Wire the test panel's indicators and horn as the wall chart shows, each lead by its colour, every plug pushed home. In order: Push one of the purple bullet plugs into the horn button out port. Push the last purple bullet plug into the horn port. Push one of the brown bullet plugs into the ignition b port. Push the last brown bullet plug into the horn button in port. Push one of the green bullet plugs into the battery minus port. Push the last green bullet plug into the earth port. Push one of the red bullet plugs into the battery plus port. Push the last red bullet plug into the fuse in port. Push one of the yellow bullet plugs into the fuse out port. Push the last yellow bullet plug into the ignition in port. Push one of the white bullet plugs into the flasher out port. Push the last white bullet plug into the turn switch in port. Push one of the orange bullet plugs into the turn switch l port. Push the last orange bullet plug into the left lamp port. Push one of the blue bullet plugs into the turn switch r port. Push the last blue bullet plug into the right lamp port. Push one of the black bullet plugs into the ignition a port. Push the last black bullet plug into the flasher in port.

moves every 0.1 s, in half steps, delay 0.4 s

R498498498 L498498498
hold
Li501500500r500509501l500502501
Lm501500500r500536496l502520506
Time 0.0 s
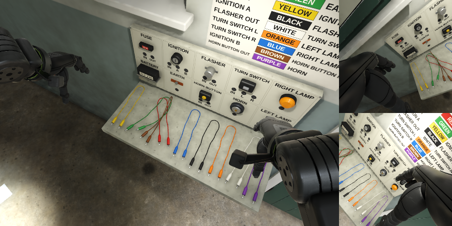C558 R538603292500600500526500597081t513490603i518589604m503590605r489590602l476588586e540583198 L436604336500600500474500403081t513510603i518411604m503410605r489410602l476412586e369575269

Li502500500m502500500r502554473l505545497
Lr502545457l506552473
Lr502521461l504534460
hold
Ll500500488
Lr500500498l501500497
Lr500500498l501500498
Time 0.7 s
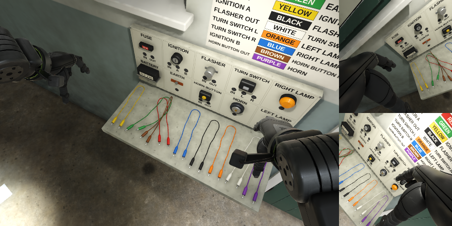C558 R538603292500600500526500597081t513490603i518589604m503590605r489590602l476588586e540583199 L436604336500600500474500403081t513510603i519411604m505410605r491463579l481457583e369575269

Ri501500500r500491501l500498501
Rm501500500r500464495l502480506 Ll500500499
Ri502500500m502500500r502446473l505455497 Lr500500499l500500499
Rr502456456l506448473
Rl504466460 Lr500499499l500499499
hold
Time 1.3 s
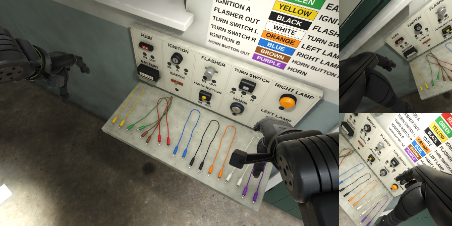C558 R538603292500600500526500597081t513490603i518589604m503590605r489588602l476587586e540583199 L436604336500600500474500403081t513511603i520411604m505410605r491467557l483468551e369575269

Rl500500488
Rr500500498l501500497
R498494498r500500498l501500498 L498496498
R498482498e500484502 L498484498e500484502
R498466498r500500498l500500499e500466502 L498466498e500466502
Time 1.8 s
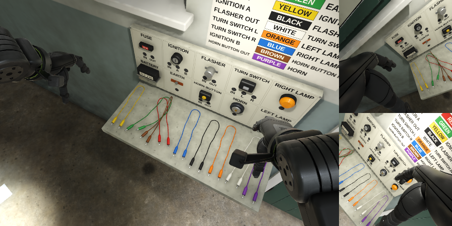C558 R538603292500600500526500597081t513489603i520589604m505590605r491533560l482532553e540583199 L436604336500600500474500403081t513511603i520411604m505410605r492466555l482467550e369575269

R498448496l500500499e500450502 L498446496e502450502
R498434496e496442504 L496434496e504446502
R496432496l500501499e496442504 L498434496e504446502
R496436498r500501499e496442504 L498438498e504446502
R498442498e498444504 L498444500e502446502
R498444498e500446502 L498444500e502446502
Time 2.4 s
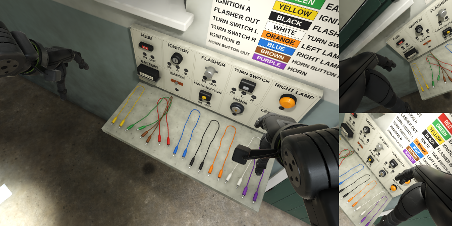C558 R538599292500600500526500597081t513489603i520589604m505590605r491533557l482532551e540578199 L436600336500600500474500403081t513511603i520411604m505410605r492466555l482467550e369570269

R498446498e500446502 L498446498e500448502
R498452498e502448502 L498452496e498448502
R498464498e504454500 L496464496e496454502
hold
hold
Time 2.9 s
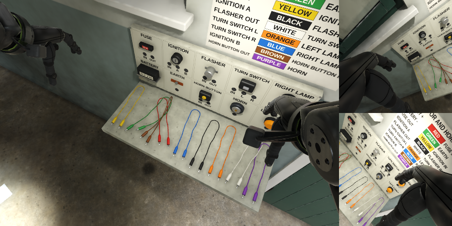C558 R538586292500600500526500597081t513489603i520589604m505590605r491534556l482533550e540566199 L436587336500600500474500403081t513511603i520411604m505410605r492466555l482467550e369558269

hold
R498496498
hold
hold
hold
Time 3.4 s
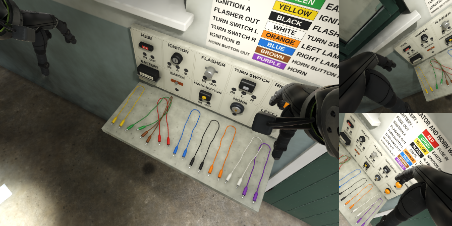C558 R538579292500600500526500597081t513489603i520589604m505590605r491534556l482533550e540558198 L435580336500600500474500403081t513511603i520411604m505410605r492466555l482467550e369550269

R502502496500498500500 L498498498
R519516488498494500500
R546540474496486500500e526530480
R576572457494474503500e543554462
R595608441495462507500e558582449
R597648435497448510500e567612444
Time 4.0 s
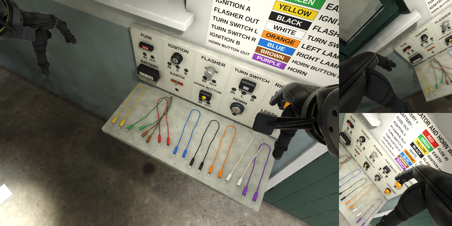C558 R538579292500600500526500597081t513489603i520589604m505590605r491534556l482533550e540559198 L436580336500600500474500403081t513511603i520411604m505410605r492466555l482467550e369550269

R579688437503434514500e569640445
R543720448511422515500e562664454
R497736464522412516500e549680465
R442738485534406519500e535688487
R392720506544406520500e517690507
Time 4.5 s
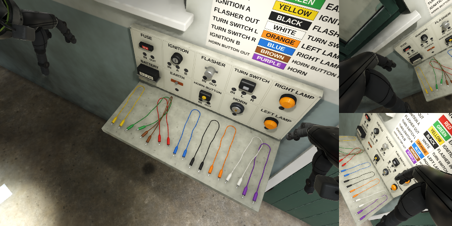C558 R555600282496600496501504600081t513489603i520589604m505590605r491534556l482533550e550572190 L436580336500600500474500403081t513511603i520411604m505410605r492466555l482467550e369550270

R355690521552410519500e500680522
R336652527556420519500e487664535
R338610529554434517500e480636540
R358574525547450514500e479602538
R395542518535466511500e483570530
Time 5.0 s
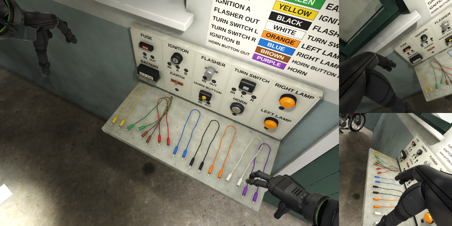C558 R549648278481598510442480579081t513489603i520589604m505590605r491534556l482533550e560609184 L436580336500600500474500403081t513511603i520411604m505410605r492466555l482467550e369550270

R438520508521480506500
hold
hold
hold
hold
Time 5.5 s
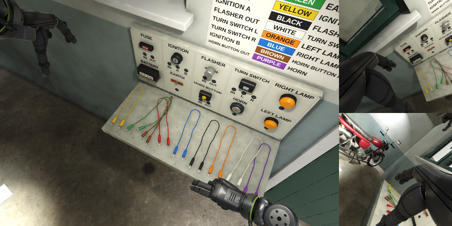C558 R519668285462587530421452538081t513489603i520589604m505590605r491534556l482533550e557636191 L436580336500600500474500403081t513511603i520411604m505410605r492466555l482467550e369550270

hold
hold
hold
R498496496
hold
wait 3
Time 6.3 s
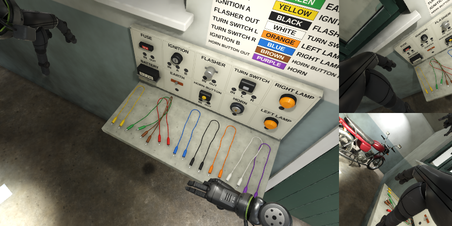C558 R517669285461586531420451535081t513489603i520589604m505590605r491534556l482533550e556638192 L436580336500600500474500403081t513511603i520411604m505410605r492466555l482467550e369550270

L500508498500504502500
L510530499497512506500
L522564500493522513500
L534602499488536517500e513544555
L546636494486550521500e515564573
L553666483482564524500e516584585
L557688469480574522500e518602591
